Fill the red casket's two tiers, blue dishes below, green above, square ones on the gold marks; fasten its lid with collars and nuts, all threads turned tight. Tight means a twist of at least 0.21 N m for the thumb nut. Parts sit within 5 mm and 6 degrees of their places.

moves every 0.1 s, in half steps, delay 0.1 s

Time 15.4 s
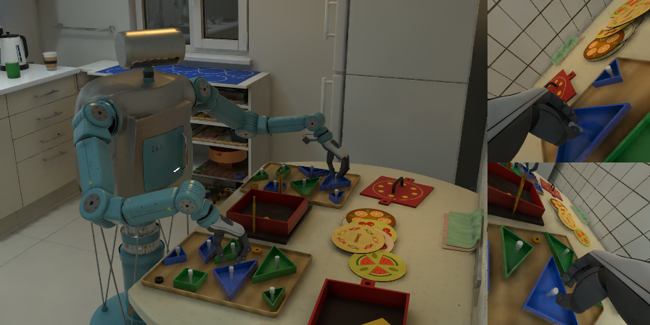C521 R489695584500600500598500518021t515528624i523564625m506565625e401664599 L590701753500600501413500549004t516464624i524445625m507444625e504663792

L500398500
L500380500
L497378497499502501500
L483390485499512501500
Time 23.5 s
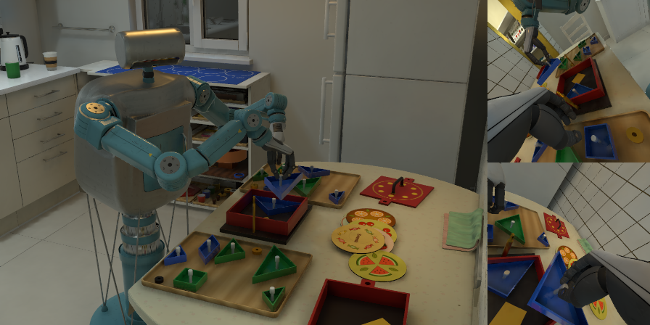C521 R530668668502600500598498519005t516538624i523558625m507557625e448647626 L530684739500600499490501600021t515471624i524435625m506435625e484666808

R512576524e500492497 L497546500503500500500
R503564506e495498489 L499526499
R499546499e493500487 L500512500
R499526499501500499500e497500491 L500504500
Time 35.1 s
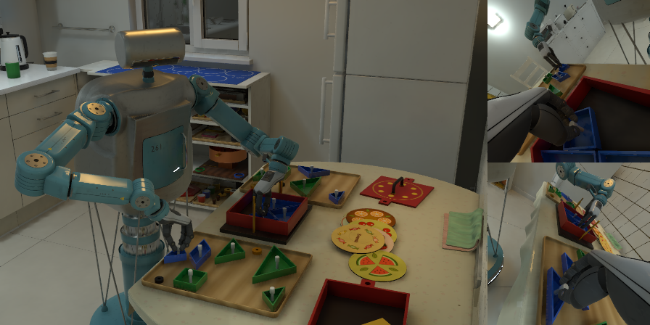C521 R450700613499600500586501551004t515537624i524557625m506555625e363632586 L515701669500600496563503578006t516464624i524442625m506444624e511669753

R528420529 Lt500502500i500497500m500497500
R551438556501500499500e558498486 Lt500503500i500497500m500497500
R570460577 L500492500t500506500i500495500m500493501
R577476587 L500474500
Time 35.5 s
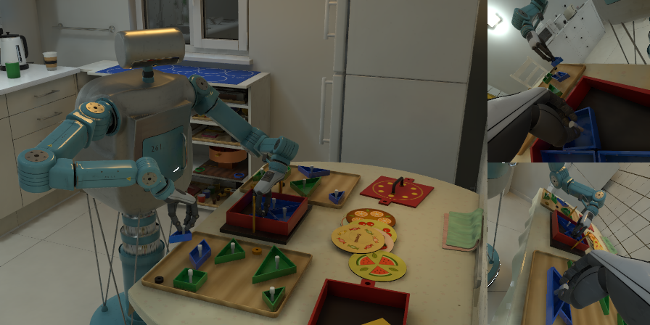C521 R458685621500600500586500551004t515537624i524557625m506555625e373631584 L515701669500600496563503578012t516466624i524439625m506440624e512669753

R579486591 L500446500
R580494589 L500414500
R580496589 L508398514500490500500
R579498588500500497500e617518529 L519398537501470501500
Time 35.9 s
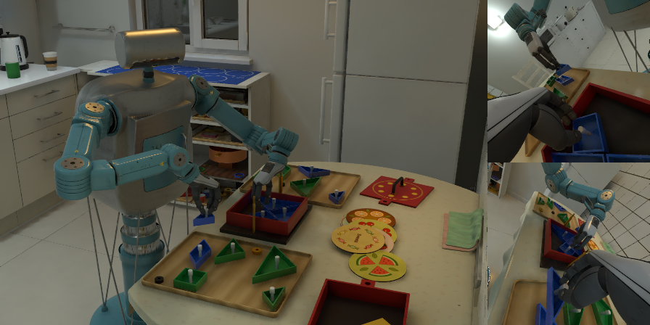C521 R474683640499600500586500551004t515537624i524557625m506555625e399637585 L515687669500600496562503578020t516471624i524436625m506435626e516664752

R577500589e614512538 L530420563501450501500t499500500
R580500589 L536446579501438501500
R580500589501500499500 L541472583500432500500
R579500588 L542484584500430500500
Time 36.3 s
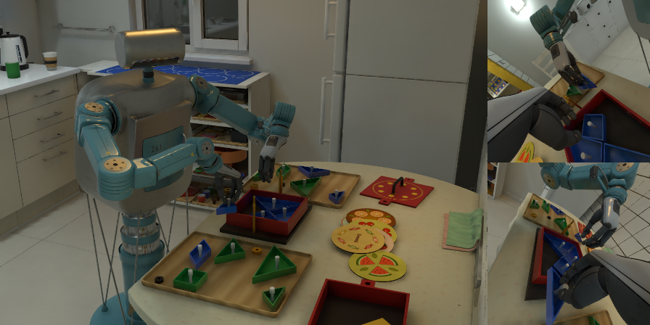C521 R491683659500600500586500551004t515537624i524557625m506555625e423640595 L522672683501600497529502596021t515471624i524436625m506435626e517660769

R574502587500500497500 L541492586501430501500e474492597
R572502581 L541498586501430501500
R564504569 L542500584501430501500
R551508556 L542500584500430500500
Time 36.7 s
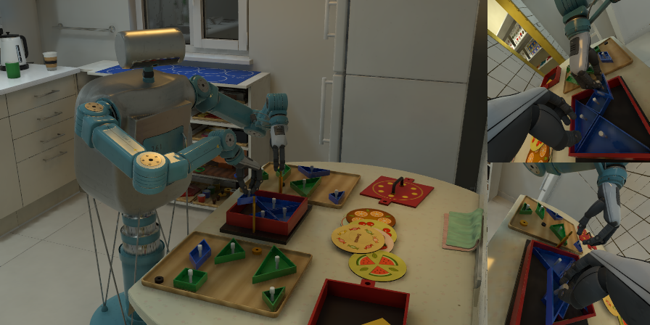C521 R507683677501600501586499551004t515537624i524557625m506555625e440641610 L531671701502600498478502598021t515471624i524436625m506435626e511657789

R533512538 L542500584500430500500
R515516516 L542500584501430501500e466482560
R503516503 L542500584501430501500e468488545
R500508500503500497500 L542500584501430501500e471494536
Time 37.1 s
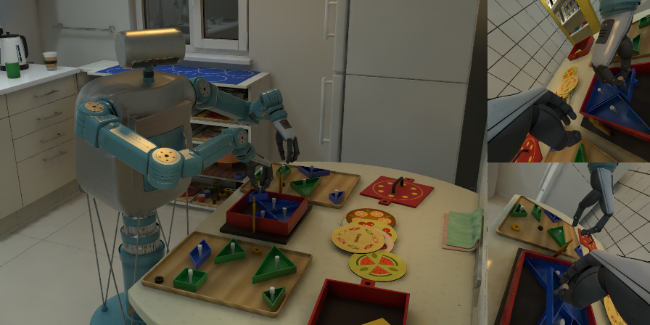C521 R513685683501600501586499551004t515537624i524557625m506555625e444642616 L538671717502600499438502578021t515471624i524436625m506435626e505653800

R500502500 L541502586501430501500
L541502586501430501500
L543500586501428501500
L543500586501428501500
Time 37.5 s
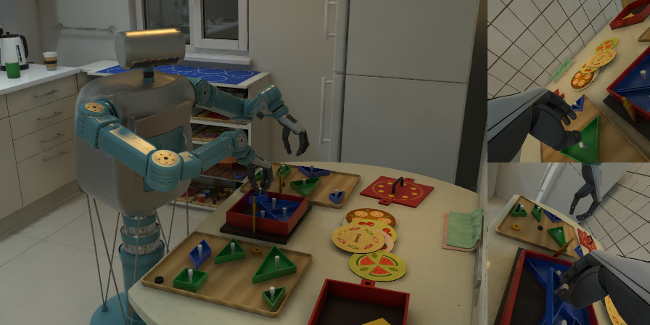C521 R513686683502600502586497551004t515537624i524557625m506555625e443643615 L548671737501600500405501532021t515471624i524436625m506435626e499653807

L543502586501430501500
L541504586501430501500e500486508
L541506586501428501500e505468514
L542508587501428501500e509450519
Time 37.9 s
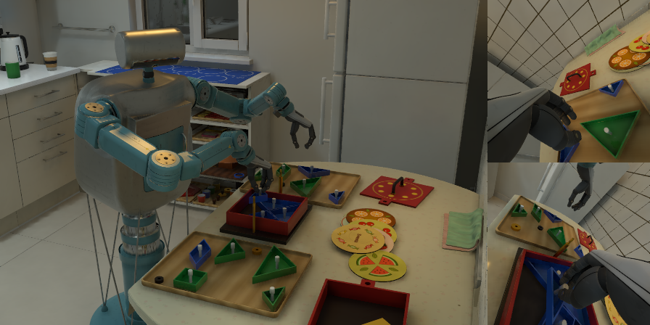C521 R513686683502600502586497551004t515537624i524557625m506555625e443643615 L556671753500600500401500488021t515471624i524436625m506435626e498652808

R500500500499500501500 L542516587501430501500e511436523
L542524584500430500500e514434517
L538542574501438499500e511462506
Rt500508497i499494498m500497499 L528568559501452499500e506502494
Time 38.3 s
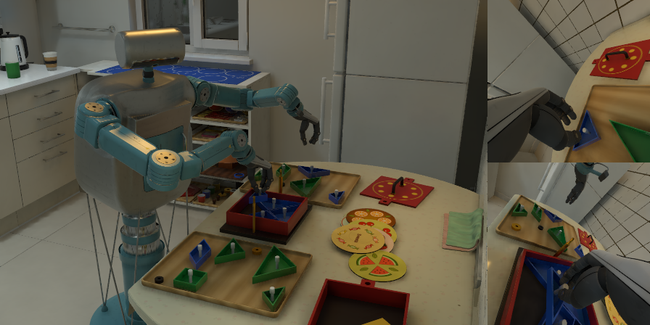C521 R513686683501600501586498551004t515537624i524557625m506555625e443643616 L565674771500600500420500440021t515471624i524436625m506435626e500640812

L516584537500470500500e499528490
L507582516500486500500e495534491
L501562501
L499540499
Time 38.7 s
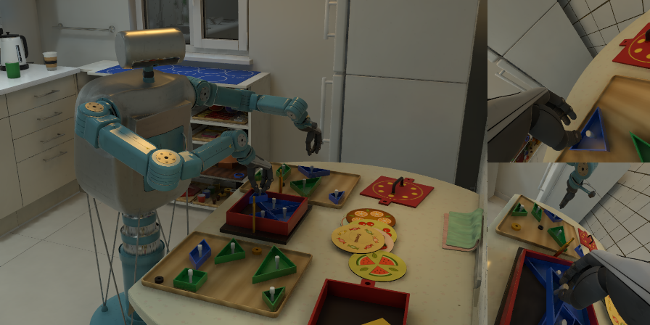C521 R513686683501600501586498551004t515537623i524556625m507555625e443643616 L569691780499600500437500422021t515471624i524436625m506435626e500645810

L499522499
L500510500
hold
hold
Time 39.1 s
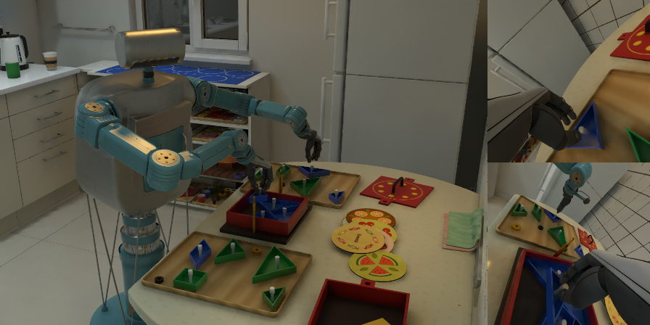C521 R513686683501600501586498551004t515537623i524556625m507555625e443643616 L569695779500600500437500422021t515471624i524436625m506435626e500646810

hold
hold
R499504499500502497500 L500512500
R497510500500504494500e493506493 L501524499
R497520500500504494500e493510496 L501530499
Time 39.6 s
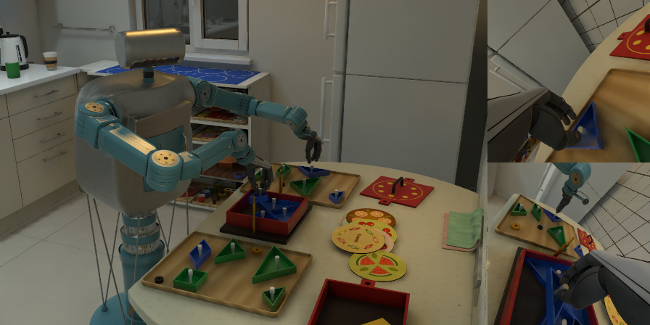C521 R512687683503600501587496550004t515537623i524556625m507555625e443644615 L569697779500600500437500422021t515471624i524436625m506435626e499647810

R500526500e493514498 L501528499
R500528500501502499500e494514503 L500522500
R500524500 L500514500
R500516500 L500508500
